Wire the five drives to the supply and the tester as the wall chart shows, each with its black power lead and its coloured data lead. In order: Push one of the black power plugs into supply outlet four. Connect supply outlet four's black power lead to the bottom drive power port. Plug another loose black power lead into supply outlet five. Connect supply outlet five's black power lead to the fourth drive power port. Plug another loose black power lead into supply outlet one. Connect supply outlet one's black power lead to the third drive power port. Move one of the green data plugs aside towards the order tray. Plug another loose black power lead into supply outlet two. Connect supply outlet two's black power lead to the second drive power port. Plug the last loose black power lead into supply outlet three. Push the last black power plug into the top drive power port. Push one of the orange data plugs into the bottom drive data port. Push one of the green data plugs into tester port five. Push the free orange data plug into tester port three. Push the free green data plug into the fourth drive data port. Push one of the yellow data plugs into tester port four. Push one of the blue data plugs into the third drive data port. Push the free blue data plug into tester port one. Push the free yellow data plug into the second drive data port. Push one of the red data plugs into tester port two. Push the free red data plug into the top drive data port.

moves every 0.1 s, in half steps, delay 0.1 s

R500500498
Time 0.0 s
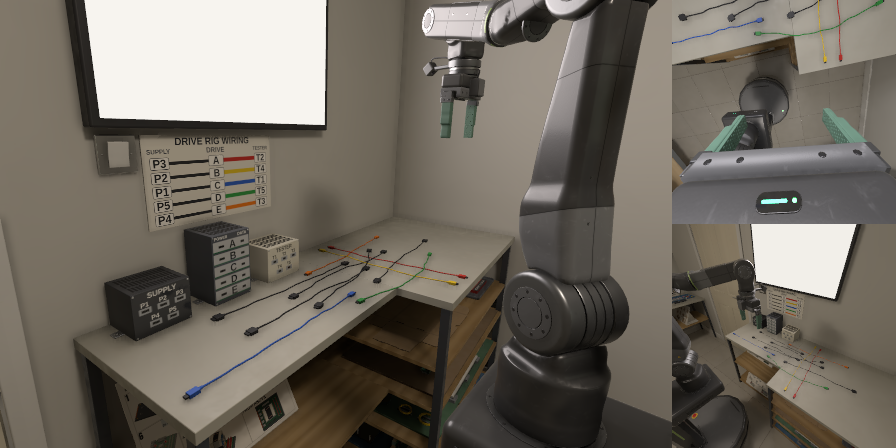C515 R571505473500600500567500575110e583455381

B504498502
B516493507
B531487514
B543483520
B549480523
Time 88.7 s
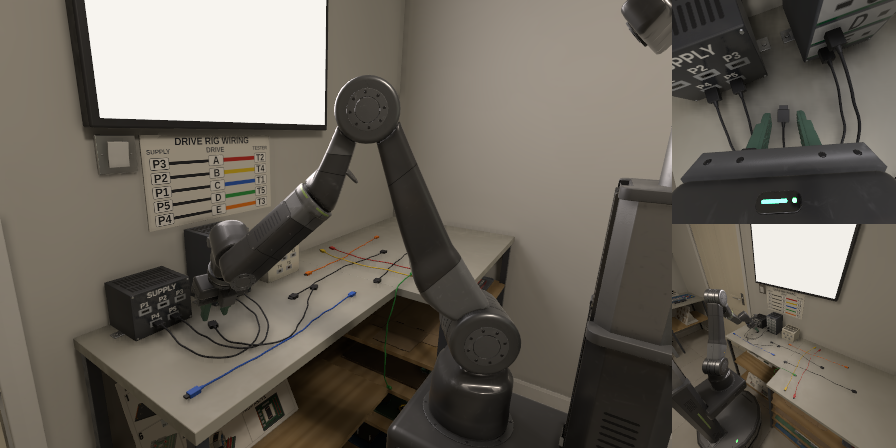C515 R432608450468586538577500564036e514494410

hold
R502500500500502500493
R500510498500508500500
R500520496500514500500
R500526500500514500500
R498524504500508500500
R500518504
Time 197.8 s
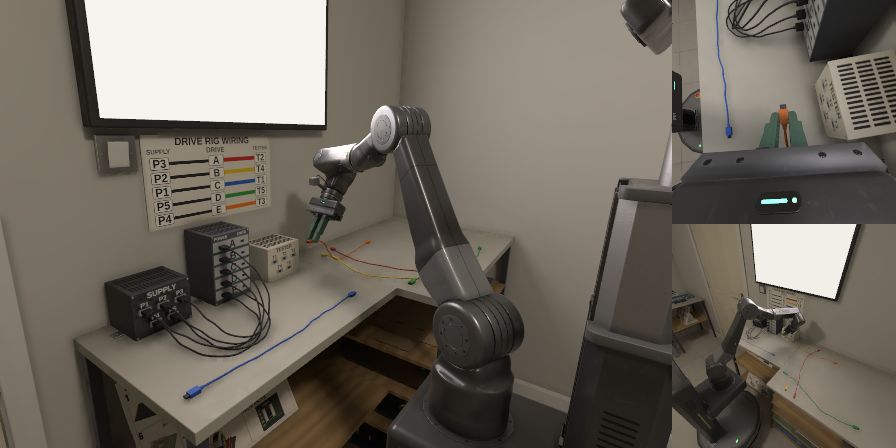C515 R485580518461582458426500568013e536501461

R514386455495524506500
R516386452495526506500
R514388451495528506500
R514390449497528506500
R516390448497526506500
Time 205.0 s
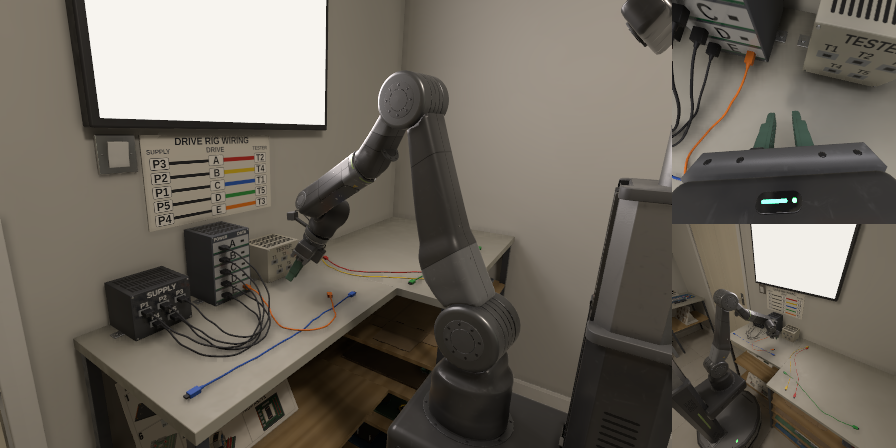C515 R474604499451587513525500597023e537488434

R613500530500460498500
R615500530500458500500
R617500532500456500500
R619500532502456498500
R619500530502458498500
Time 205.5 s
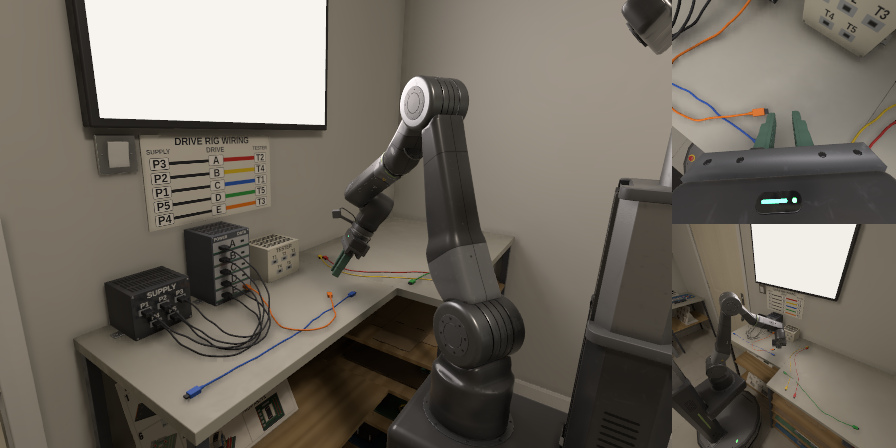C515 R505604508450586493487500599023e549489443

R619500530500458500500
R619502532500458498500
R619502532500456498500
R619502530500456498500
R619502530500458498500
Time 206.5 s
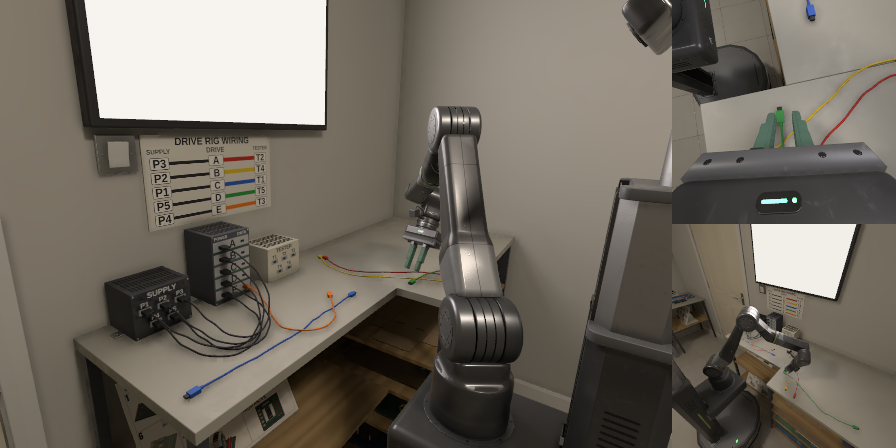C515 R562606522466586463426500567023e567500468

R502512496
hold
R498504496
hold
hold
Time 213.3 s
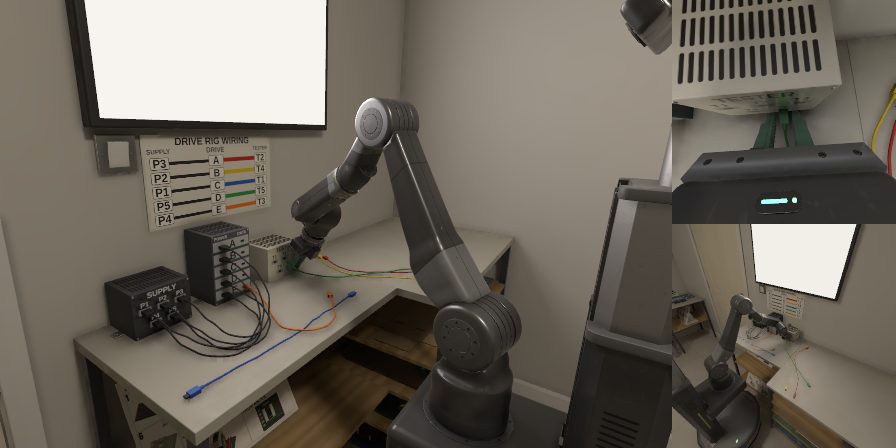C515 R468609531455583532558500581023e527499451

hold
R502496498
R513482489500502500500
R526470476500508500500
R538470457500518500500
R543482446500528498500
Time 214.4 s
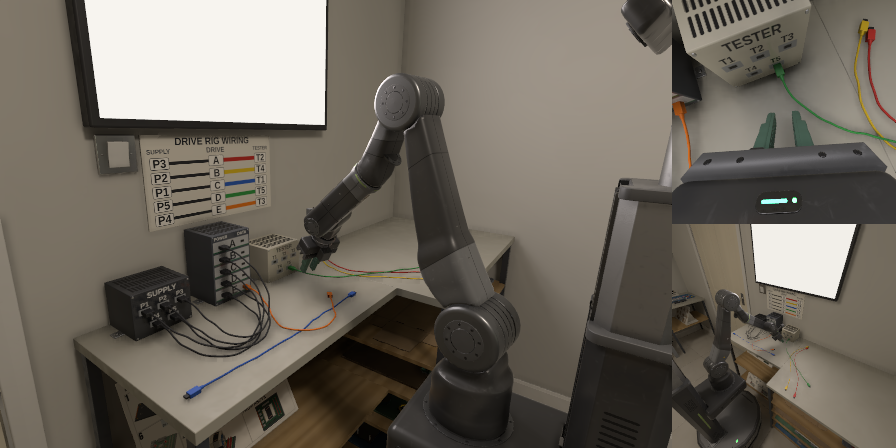C515 R482604514469585543580499560023e536489435

R534498453498528500500
R541498446498532500500
R547500440498538498500
R549502438496540498500
R543504444496538500500
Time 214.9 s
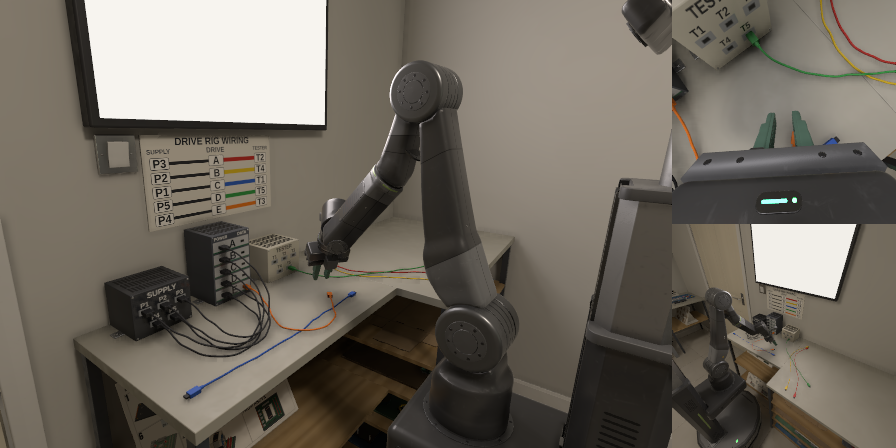C515 R493604499484586549594499533023e541486427

R533512461498528500500
R520516480498516500500
R510516495498508500500
R504512500
R500506502
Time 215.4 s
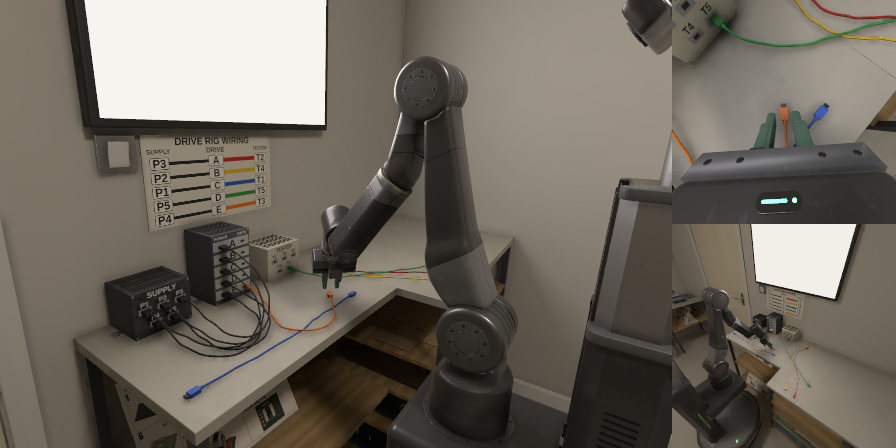C515 R499607492492587549599500515023e542485424

R500502502
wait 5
R500500500
hold
hold
R502500500
hold
R500502500
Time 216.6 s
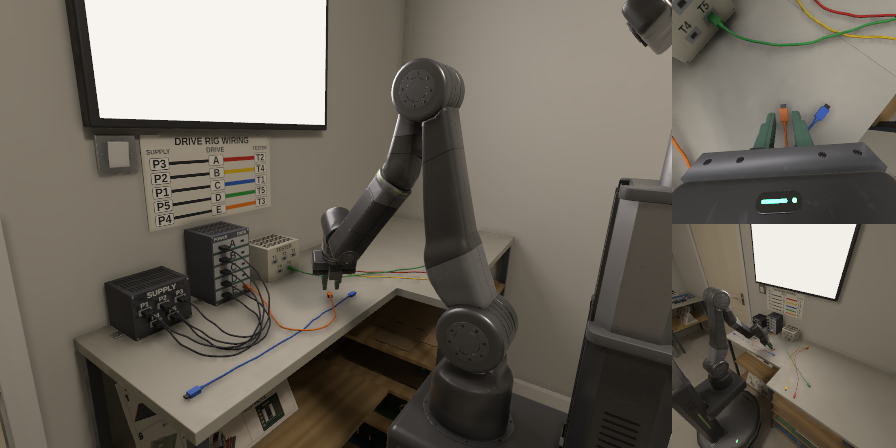C515 R499608493492587549599500515023e541485425

R500514502
R500524504
R499524506
R498518504500498500500
R500514502
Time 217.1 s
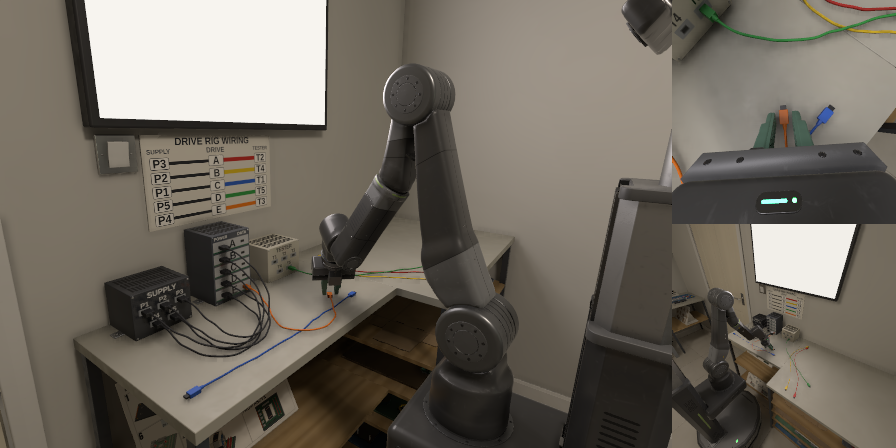C515 R499613494492587549599500515023e538487428

R502508500
R502504500
hold
hold
hold
R500498500500500500477
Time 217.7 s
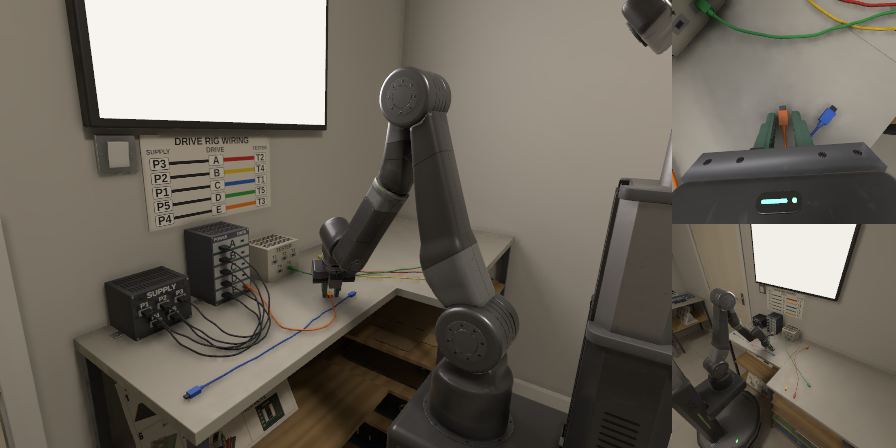C515 R499615494492587549599500516023e537487430

hold
hold
hold
hold
hold
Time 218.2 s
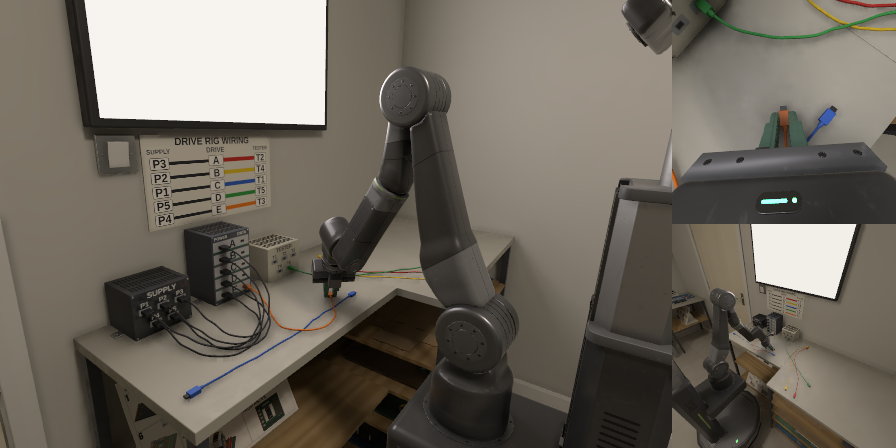C515 R499614494492587549599500516013e537487430

R498488502500498500500
R497468508502494500500
R488456521502486500500
R475460538502474500500
R470470549502466500500
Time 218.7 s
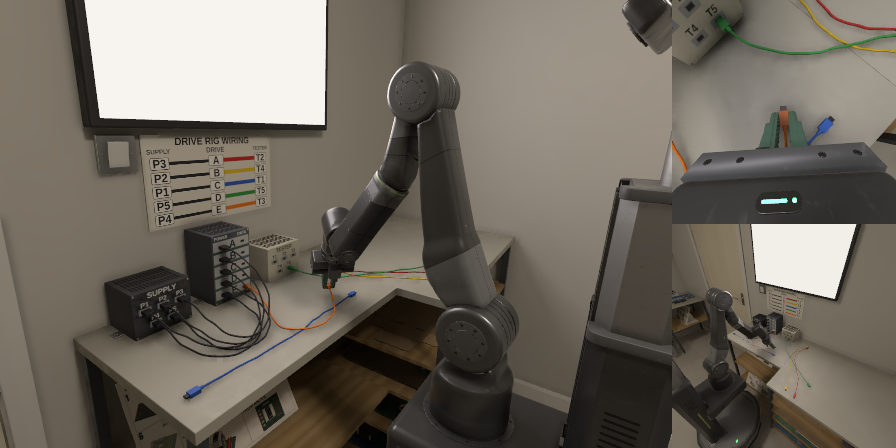C515 R497608498488586549597500524013e540486427

R470478551502464500500
R472480547502468500500
R474482542502470500500
R477484540502472500500
R477484540502472502500
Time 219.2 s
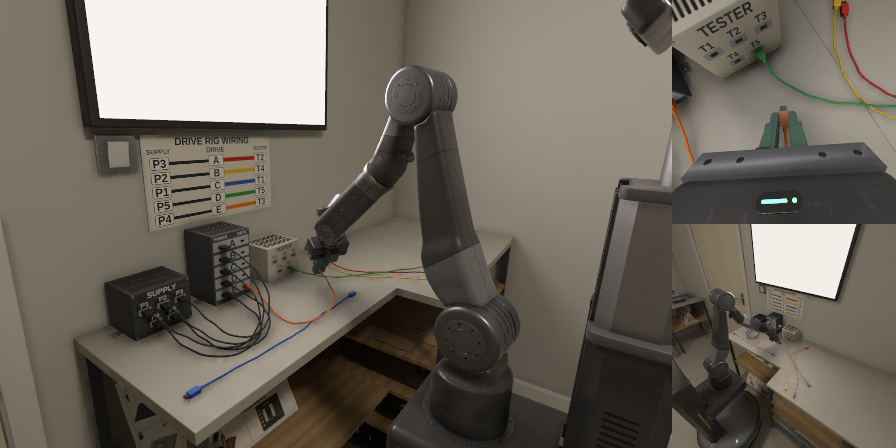C515 R489603511474586544586500552013e540487431

R475484540502470502500
R472482545502468500500
R468486551500466500500
R465494557500464502500
R467500555502470502500
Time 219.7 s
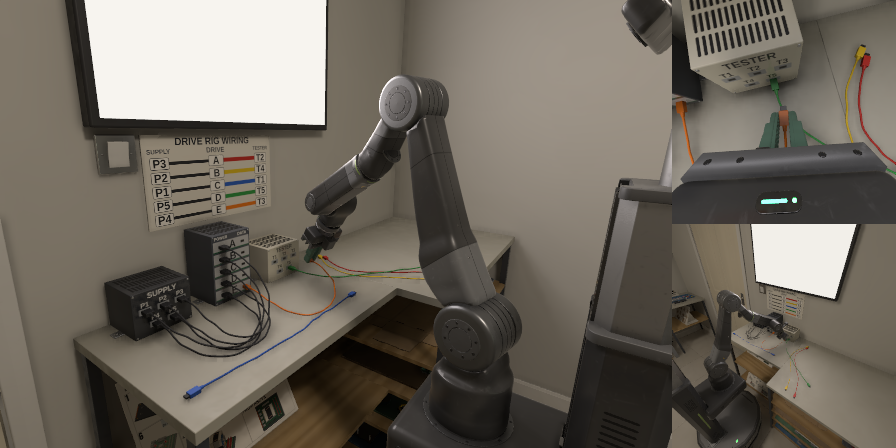C515 R481599524461585535567500574013e538490438

R473506540502482500500
R482506524500492500500
R489502511
R494498505
R496498500
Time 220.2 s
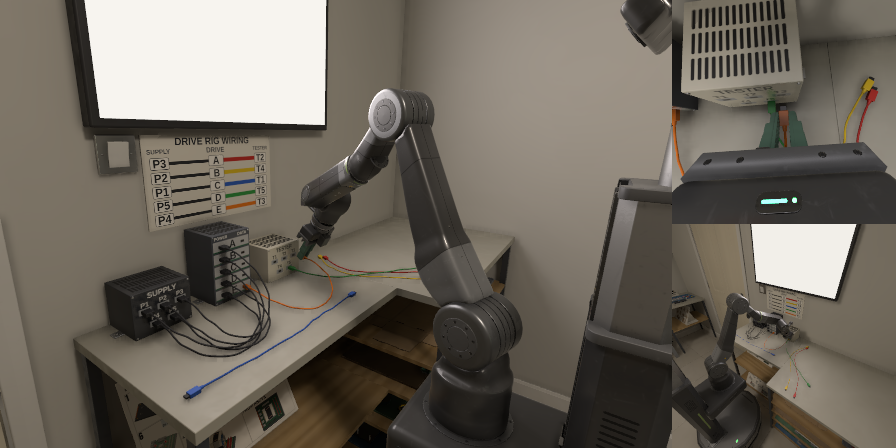C515 R476600532457585531558500582013e534494447

hold
hold
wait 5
R492498503502498500500
R485496507
R483498510
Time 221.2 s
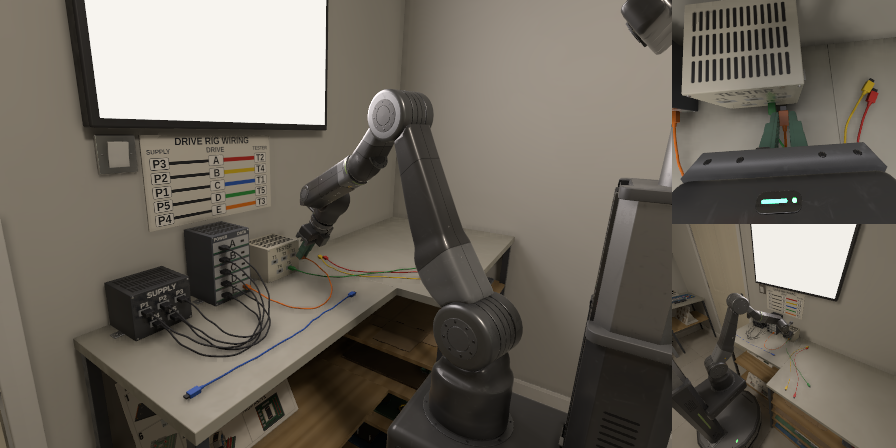C515 R475600533457585531558500582013e533495448

R487498509
R489498507
R485498509
R479498514
R479498514
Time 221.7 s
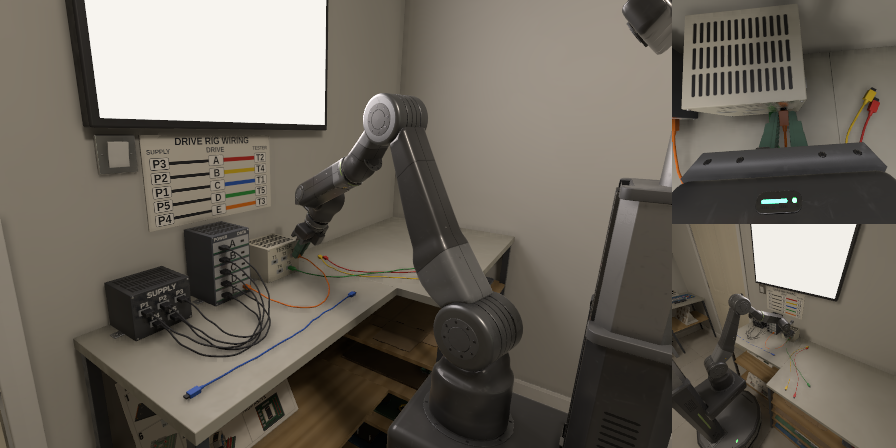C515 R471600535457585530557500582013e531497450

R481498512
R483498512
R494498505
R506498495
R507498493
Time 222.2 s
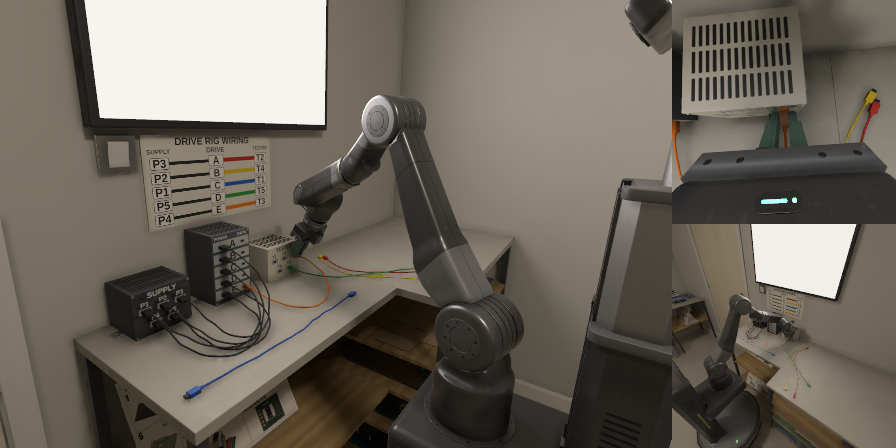C515 R471600536458586530557500582013e530497450

hold
hold
R502496498500500500500
hold
hold
hold
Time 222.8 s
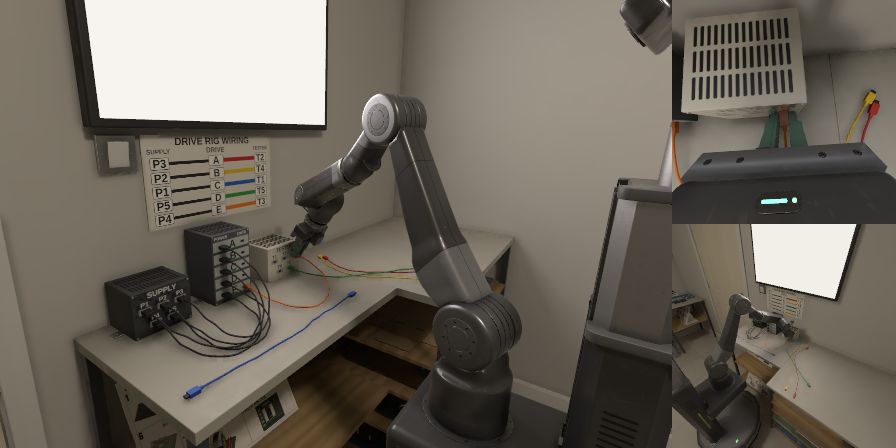C515 R471600536456584531557499582013e531497450

R504496498500500500510
hold
hold
hold
hold
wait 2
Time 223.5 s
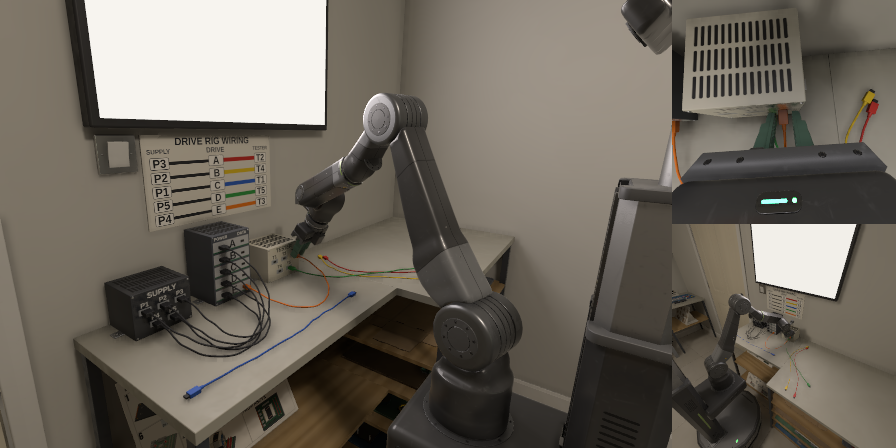C515 R471600536456584531557499582023e531496449

R513486493500502500500
R533470487500506500500
R556472493500520500500
R575486506498534500500
R588500516498546500500
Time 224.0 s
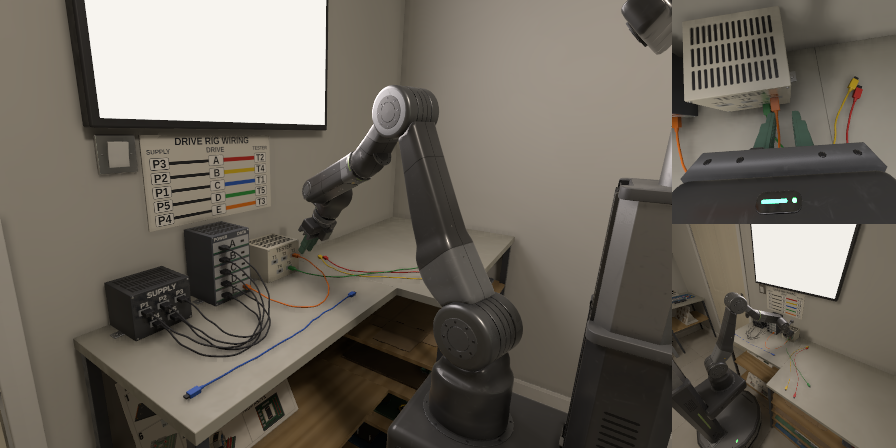C515 R480596534460585535566500576023e536493446

R596504520500552498500
R600508521500554498500
R602508521500556498500
R602508523500556500500
R600506523500556500500
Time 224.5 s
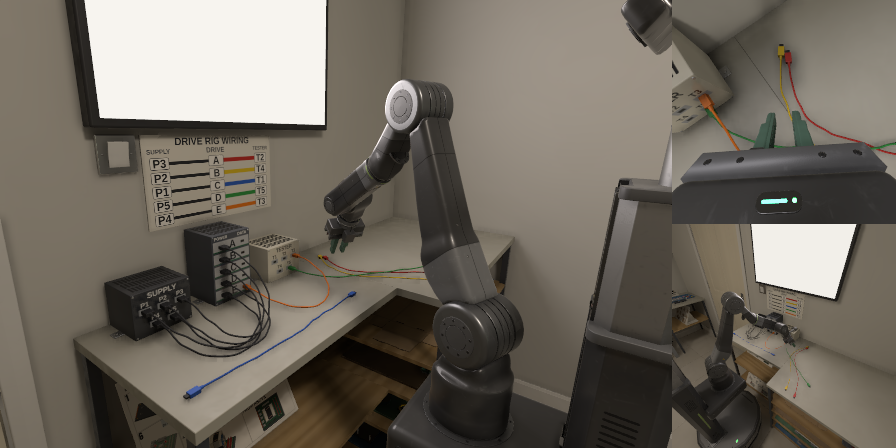C515 R506597540482585549593500536023e542491444

R600508523500556498500
R600508521500556498500
R602508521500556500500
R602506521500556500500
R600508521500556500500
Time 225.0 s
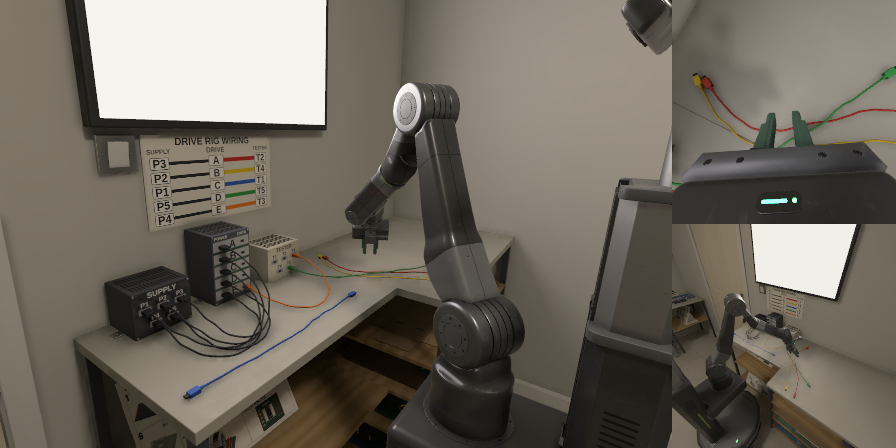C515 R534600547508586551599500485023e546491448

R598508524500554500500
R600506523498554500500
R600506521498556500500
R600508519500556500500
R598508520500554500500
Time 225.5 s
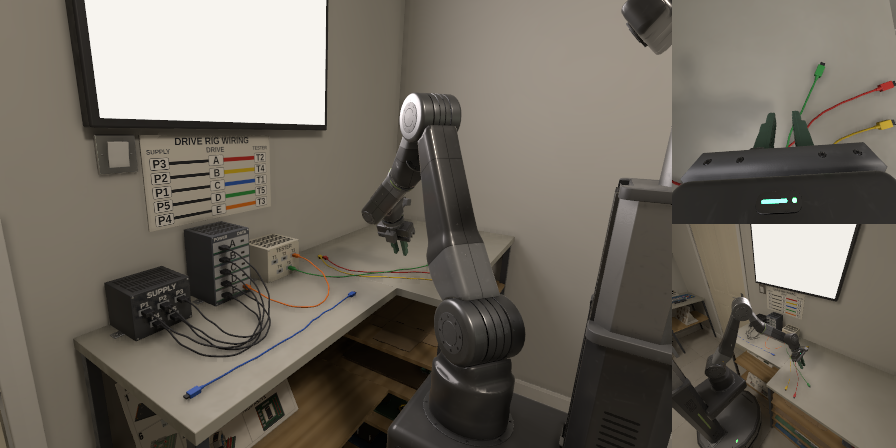C515 R561602553531587539578500438023e550495457

R592508520500550500500
R584510519500544500500
R563512515500532500500
R543514508500520500500
R522514504500510498500
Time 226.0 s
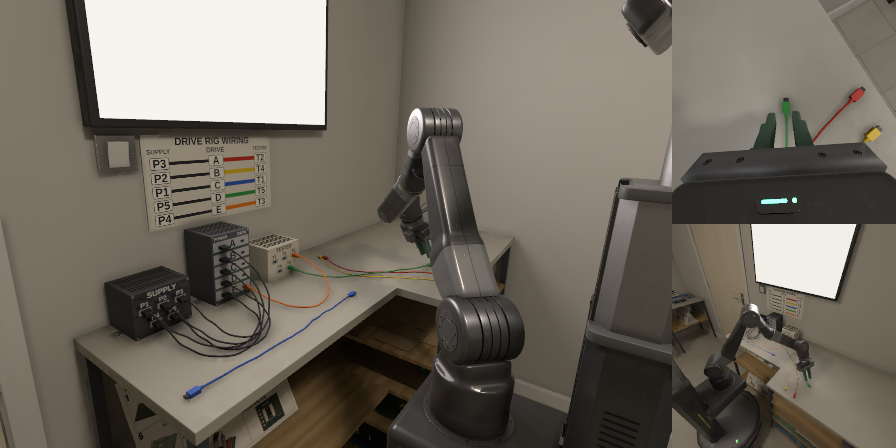C515 R582606558543587524548500412023e556501469

R510512501
R504506500
R502502500
hold
hold
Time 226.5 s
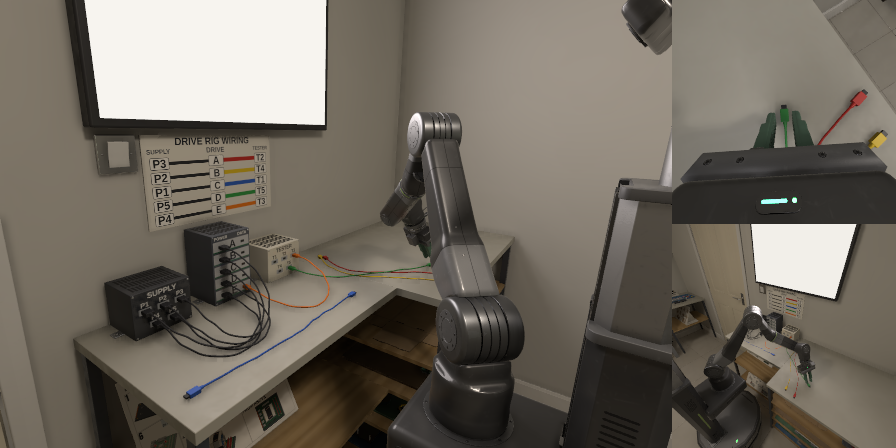C515 R585608559545587522546499411023e557504472

hold
hold
hold
R498498498
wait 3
R502512498
R506524497502498500500
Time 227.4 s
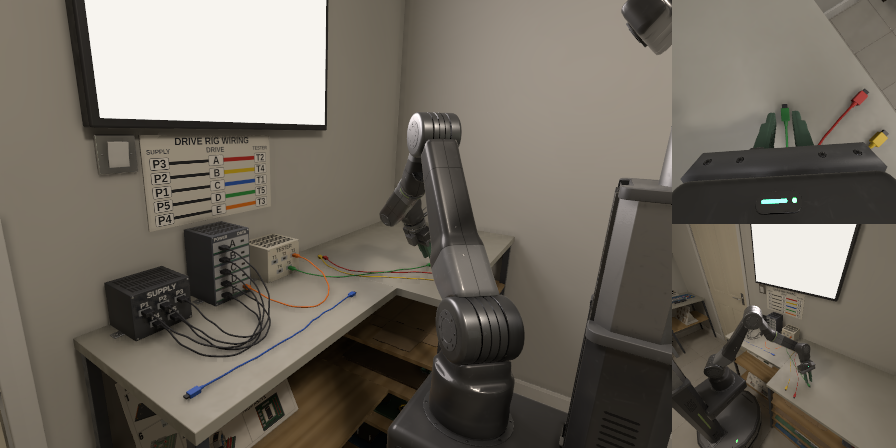C515 R584608559545587522546499411023e557504472

R506526499
R504518500
R502512498
R502506498
R502502498
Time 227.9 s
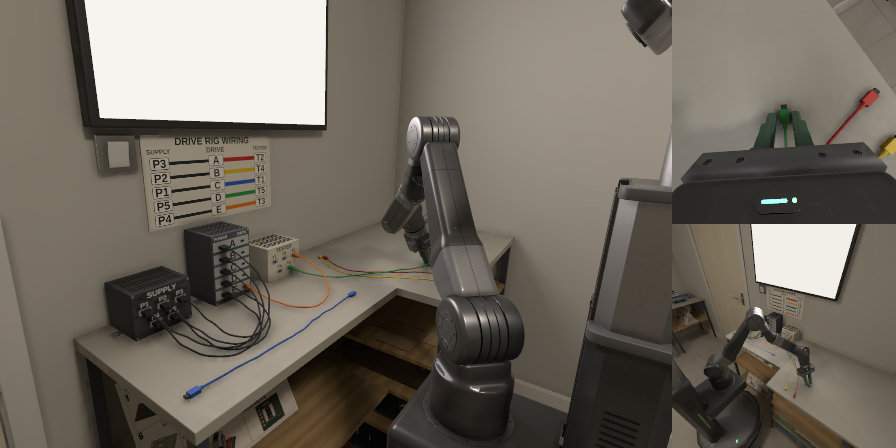C515 R585614559545586523547500412023e557506474

hold
hold
R500498498500500500477
hold
hold
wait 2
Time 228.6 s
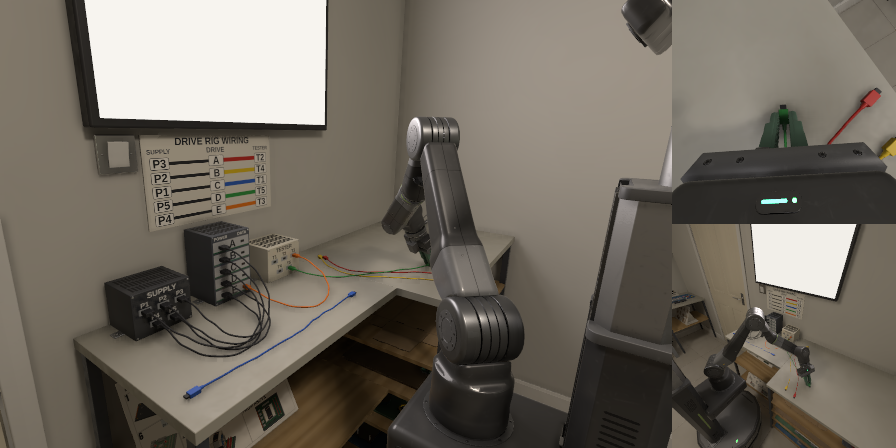C515 R586615559545586523547500412013e557506475

hold
R497488494500498500500
R491470491500496500500
R472462482500488502500
R445470469500476500500
R420478455500466500500
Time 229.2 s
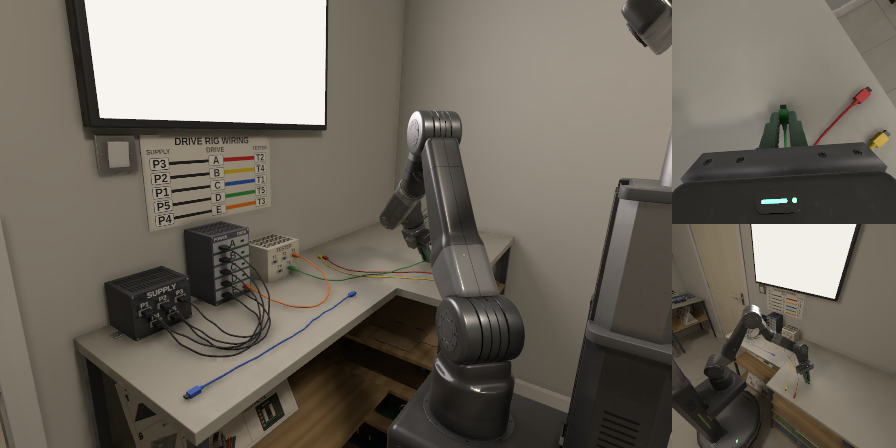C515 R581609557542587526553500415013e556503471

R403486444500460500500
R396490441500458500500
R394490441500456500500
R394490441498456502500
R394490439498456502500
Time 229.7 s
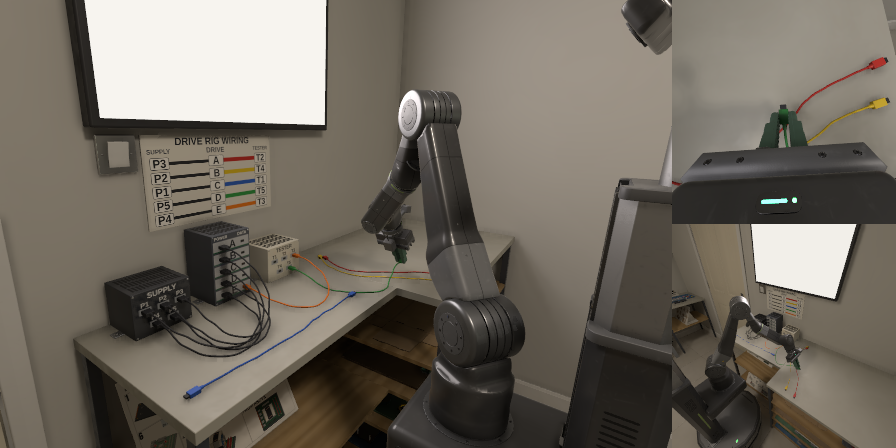C515 R554606542530586540581499441013e550494455

R392490439500456502500
R390490439500456502500
R390490439500456500500
R392490439500456500500
R392490439498454502500
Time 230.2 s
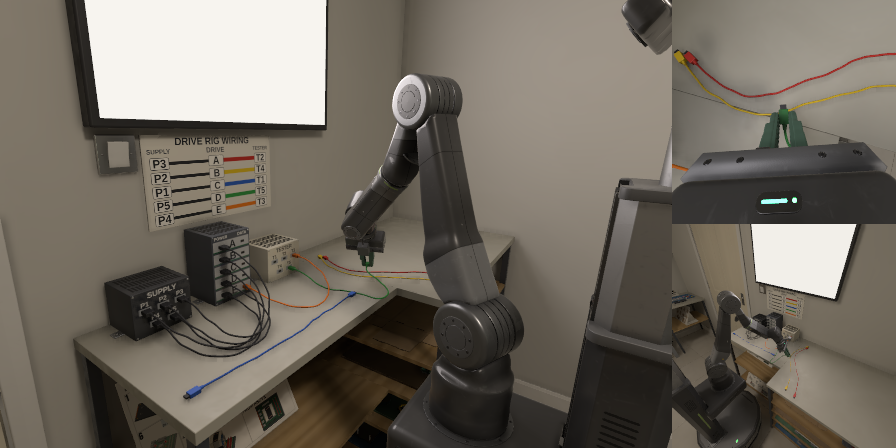C515 R525603526512586549598499478013e545488440

R390490439498454502500
R390492439500454502500
R388490439500454502500
R390490439500454500500
R390490439500454500500
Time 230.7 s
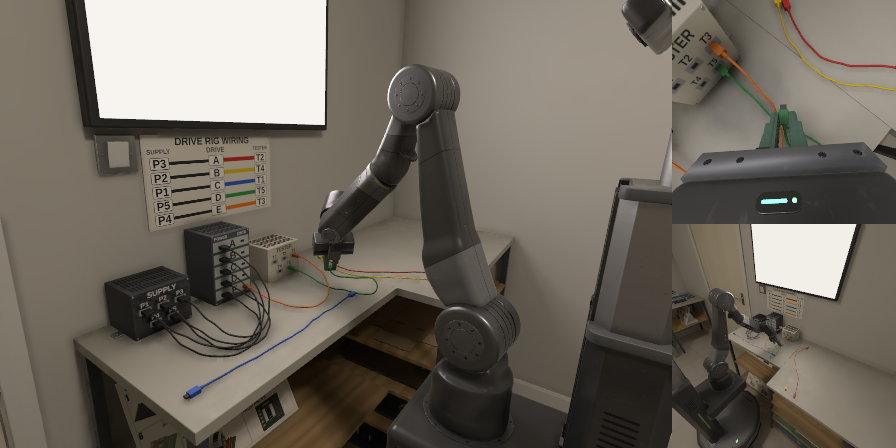C515 R495601510490586549598500521013e541486430

R388490439498456502500
R388490439498456502500
R388492439500454500500
R391492441500452500500
R400496453498454502500
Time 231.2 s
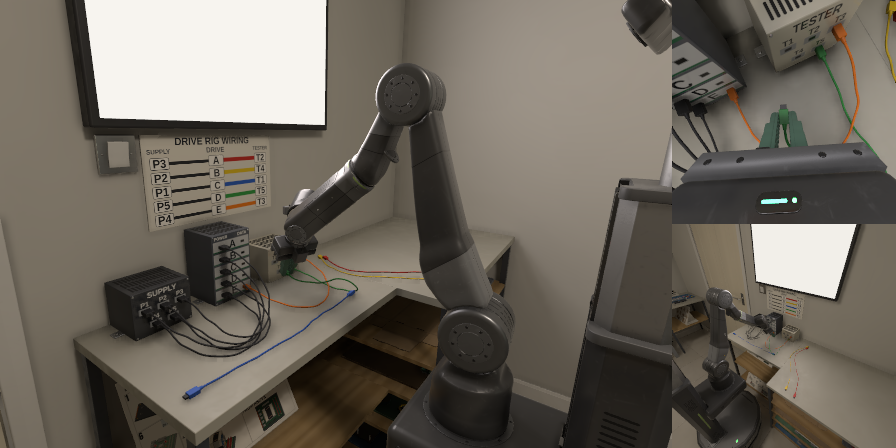C515 R465599494471587541581499559013e534487425

R417506471498458502500
R439510489500466500500
R458510502500476500500
R474504506500488502500
R487500507500496502500
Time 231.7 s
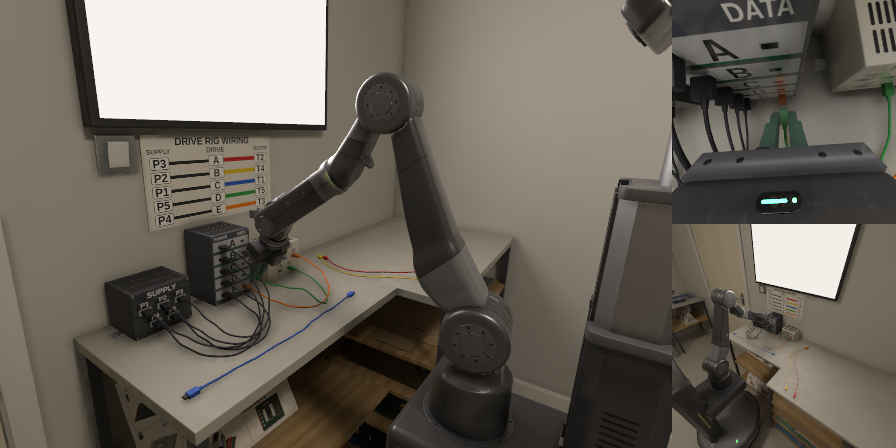C515 R447601489460587529559500581013e526491426

R494498505500498500500
R498498502
R500500500
hold
hold
hold
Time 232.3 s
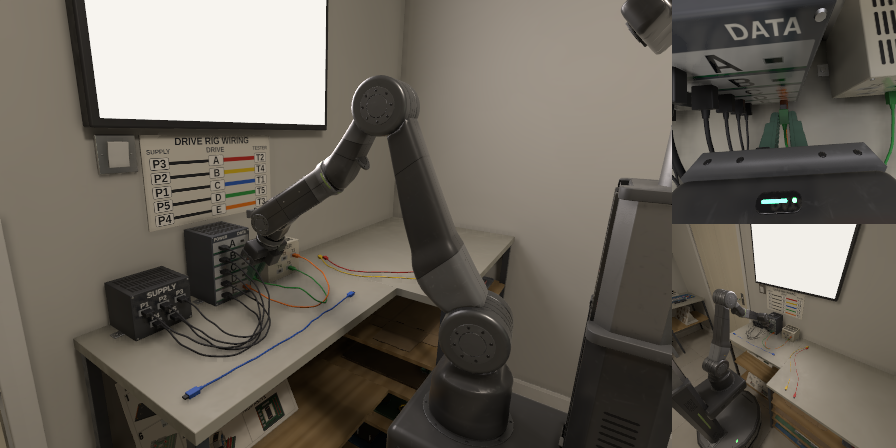C515 R445601490459587529558500582013e524492427

hold
hold
R504498500
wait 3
R494500505
R487500509
R485500511
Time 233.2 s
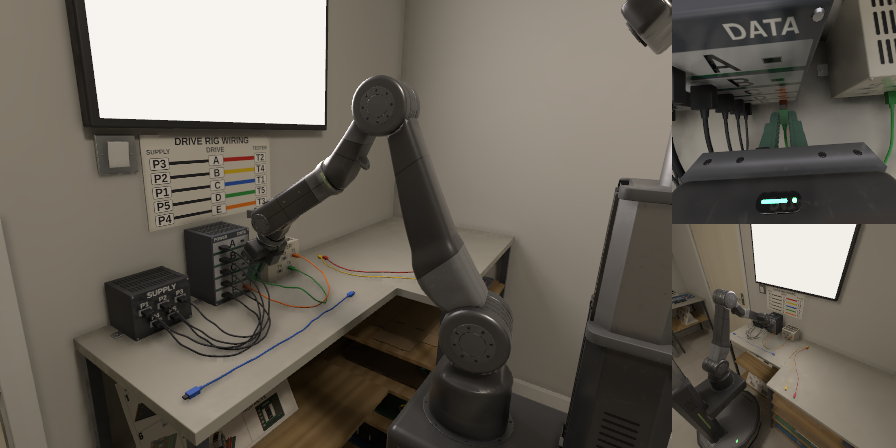C515 R445601491459587529558500582013e524492428

R487496509
R489496509
R485498511
R481498514
R475498518
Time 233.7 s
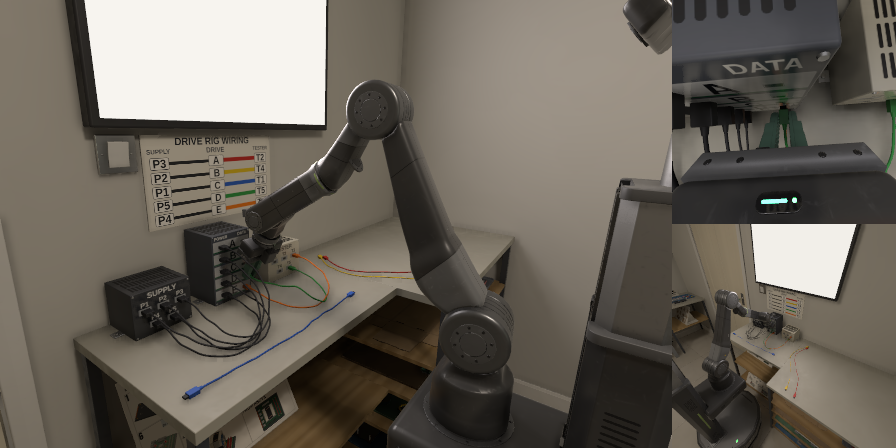C515 R442601493460587528558500582013e521493429

hold
hold
R494498505505500506500
R504498498
R506498497
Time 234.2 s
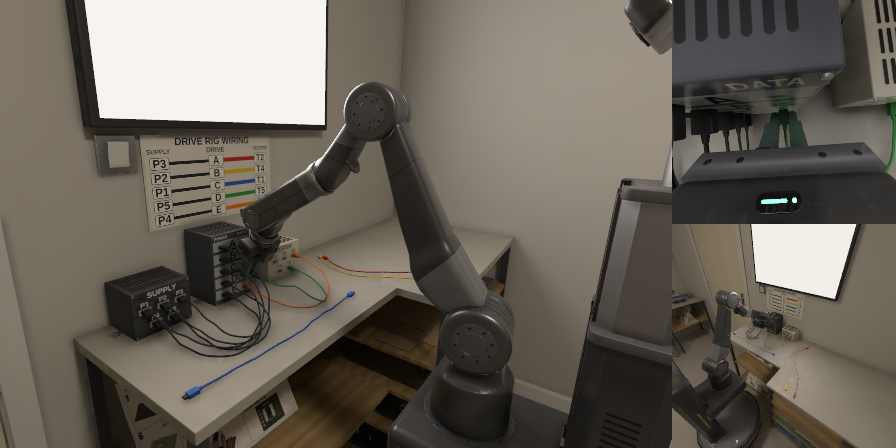C515 R441601493460587528558500582013e520494430

R506498497
hold
hold
R506498497500500500510
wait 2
R506498497
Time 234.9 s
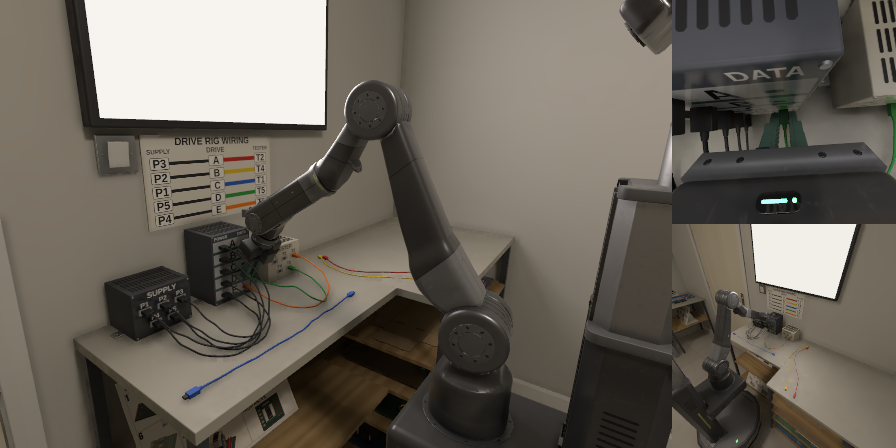C515 R441601493459586529558500582013e521493429

hold
hold
R508490499
R522474496500502500500
R543466504500506500500
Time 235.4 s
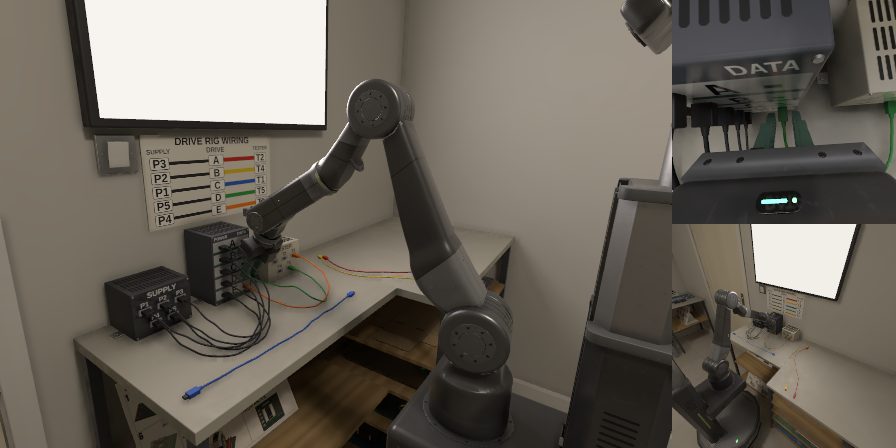C515 R443600493459586529558500582023e522493429

R566470524500512500500
R586482545500518500500
R597488556500522500500
R602492563500524500500
R600494570500524500500
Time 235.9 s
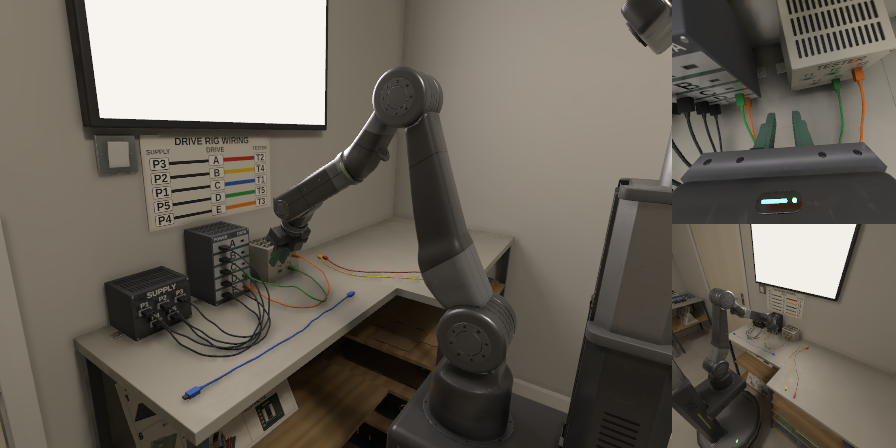C515 R464594503464586535569500572023e534488428

R591498580500526498500
R580504591500526498500
R563510601500526500500
R548514608502526500500
R532518614502526498500
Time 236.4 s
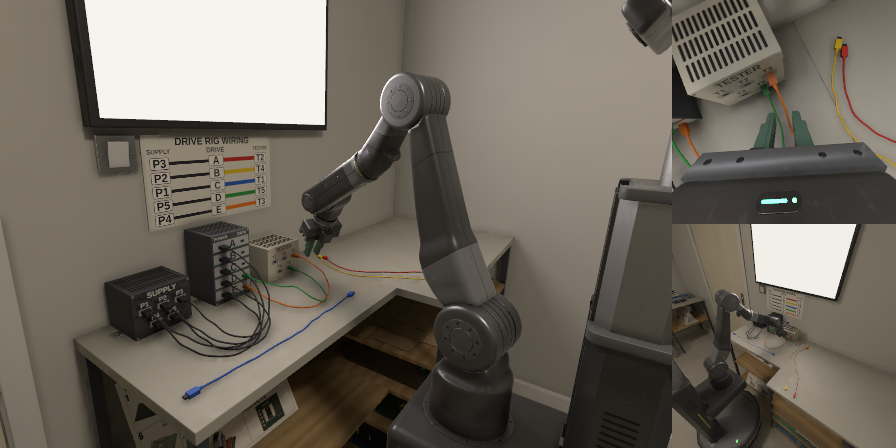C515 R485595527472587542584501554023e538489436

R518522615500524498500
R510524616500524500500
R506524616502524500500
R503524608502522500500
R502524592502518500500
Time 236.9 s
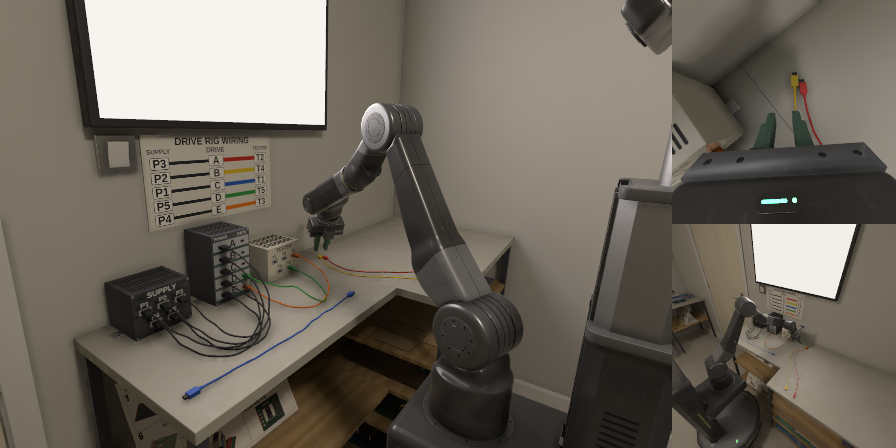C515 R489602558483587546594500534023e531500457

R500522570502512500500
R498518544502508500500
R498514524
R499510510
R500506502
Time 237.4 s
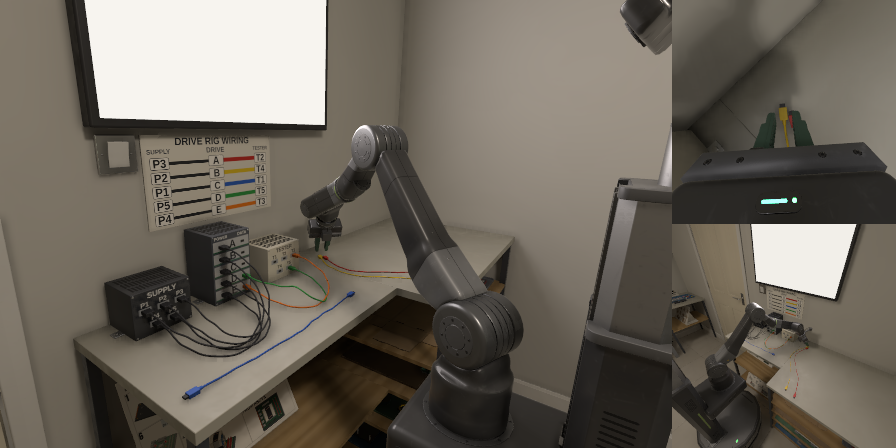C515 R490607573488587548597500525023e526511469

R498502500
hold
hold
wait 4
R500498496
hold
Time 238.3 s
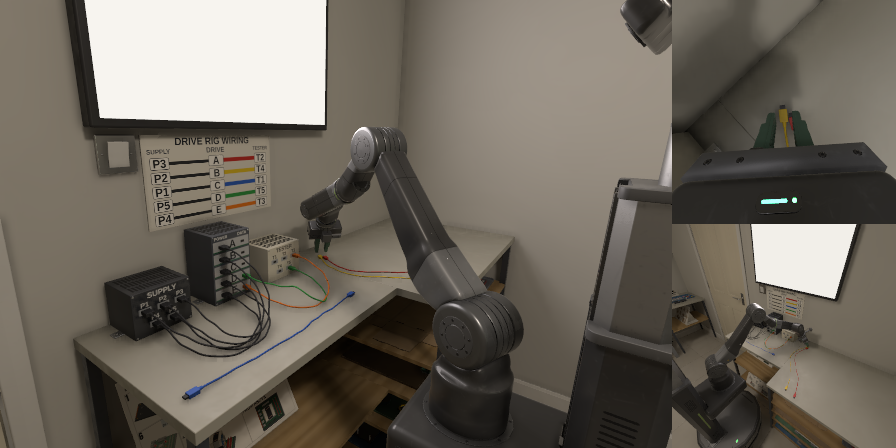C515 R489608573488587548597500526023e526512470

hold
hold
R492504505500496500477
R487510511500494500500
R487514511500494500500
R491514507
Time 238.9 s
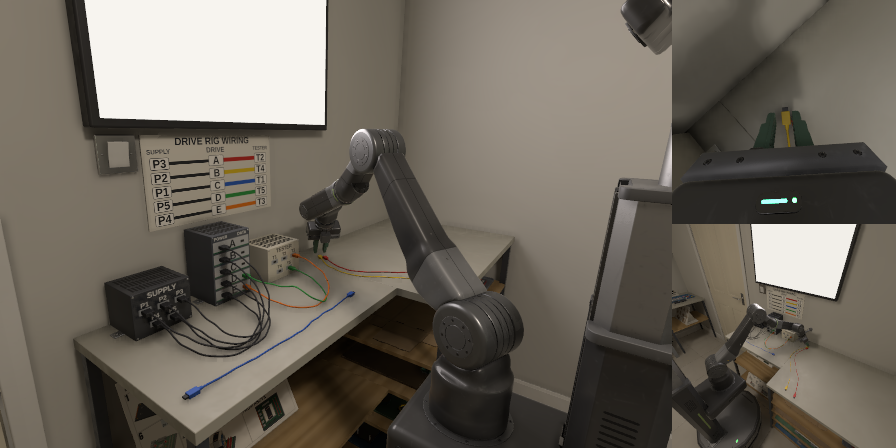C515 R488610575486587548596500528015e525514471

R496510502500498500500
R498506498
R490502495
R481500490
R479500490
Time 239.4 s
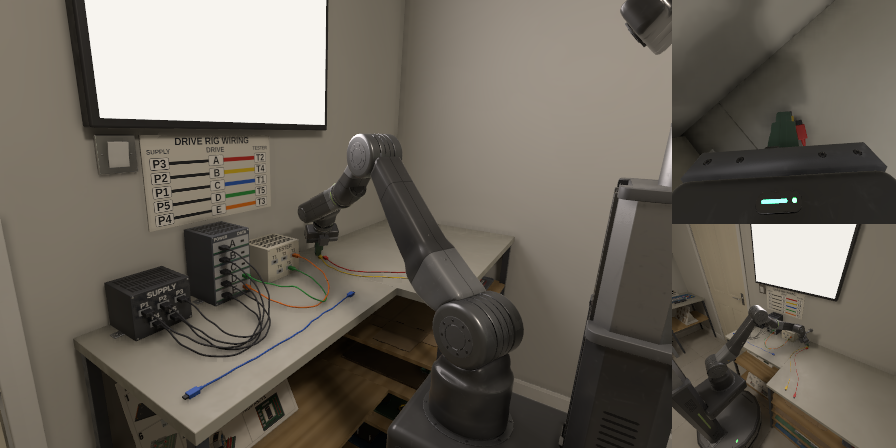C515 R486612576486587547595500530000e524516473

R483498493
R490490495
R496484496
R500486498
hold
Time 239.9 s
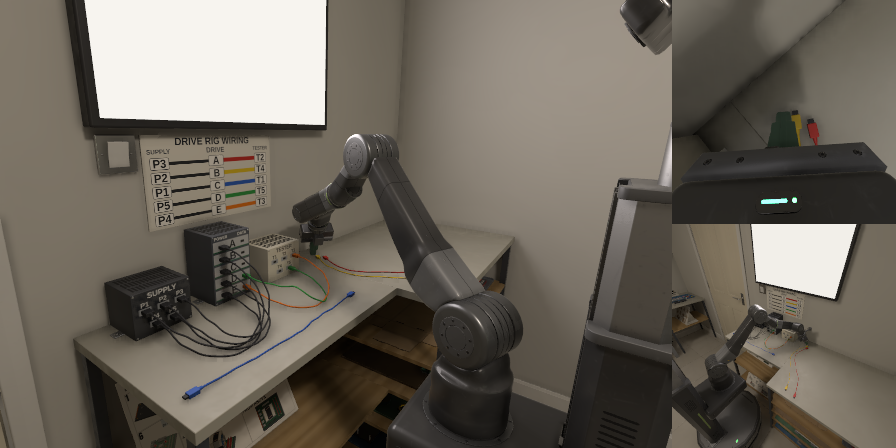C515 R482611574486587547595499530000e522516472

hold
hold
R509492489500500500523
R516486481
R515484483
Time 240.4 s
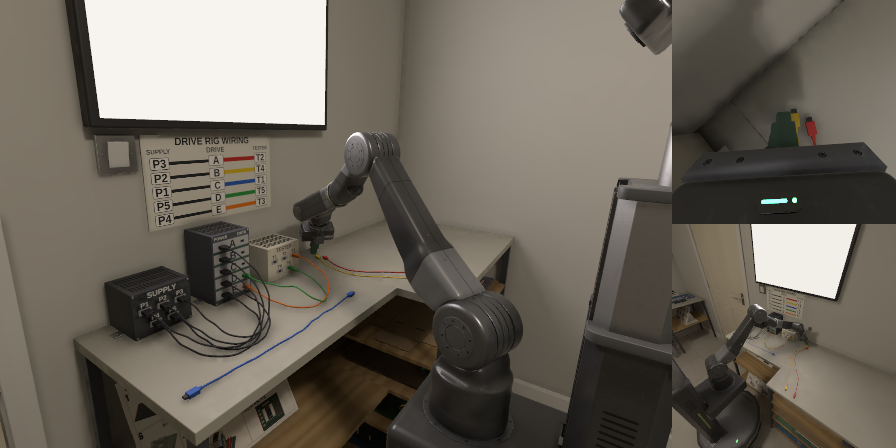C515 R483610573486587547595500530000e522515471

R509490489
R505496494
hold
R502496496
hold
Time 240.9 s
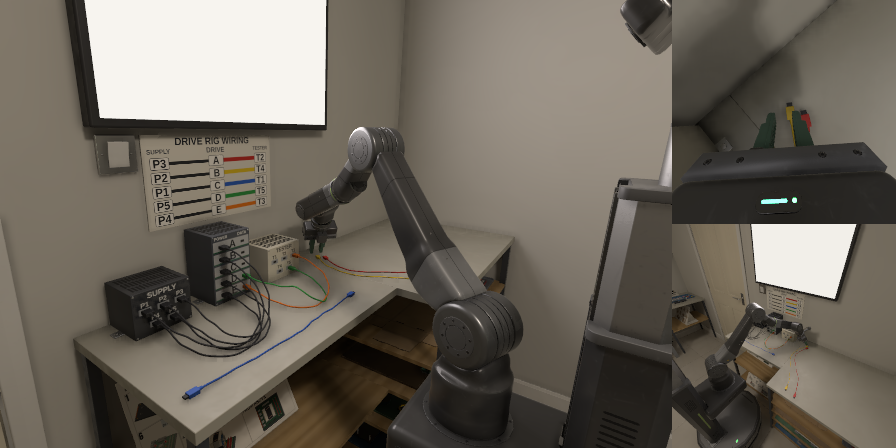C515 R485608571486587547595500530023e524512469

hold
hold
R499504508500494500477
R498510518500490502500
R500514518500492502500
R501514512502494500500
